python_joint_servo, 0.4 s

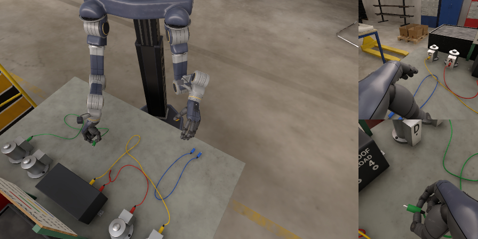R joints 7 33 -30 85 -5 -98 123, 572 -145 891, 45 38 -81, 0 -91 -42, 2, tips 17 34 107, 19 57 108, 7 45 63, -10 44 55, -22 42 50. L joints 25 21 4 115 32 -86 20, 510 277 1037, 37 -52 -77, -89 -43 -14, 96, tips 15 12 123, 21 -106 124, 4 -106 125, -13 -107 122, -28 -104 102. Torso joints 610. Base. Camera 1017 336 1838, -56 -7 -82, -13 99 1
right.servo_j([0.127, 0.568, -0.525, 1.478, -0.089, -1.719, 2.155])
right.gripper.move(0.002)
right.move_thumb(0.017, 0.034, 0.107)
right.move_index(0.019, 0.057, 0.108)
right.move_middle(0.007, 0.045, 0.063)
right.move_ring(-0.010, 0.044, 0.055)
right.move_little(-0.022, 0.042, 0.050)
left.servo_j([0.442, 0.365, 0.072, 2.006, 0.558, -1.508, 0.341])
left.gripper.move(0.096)
left.move_thumb(0.015, 0.012, 0.123)
left.move_index(0.021, -0.106, 0.124)
left.move_middle(0.004, -0.106, 0.125)
left.move_ring(-0.013, -0.107, 0.122)
left.move_little(-0.028, -0.104, 0.102)
torso.move(0.610)
base.move(0.000, 0.000, 0.000)

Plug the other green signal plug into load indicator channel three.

right.gripper.move(0.000)
right.move_thumb(0.019, 0.044, 0.102)
right.move_index(0.020, 0.048, 0.103)
right.move_middle(0.007, 0.044, 0.063)
base.move(0.063, 0.093, -0.138)
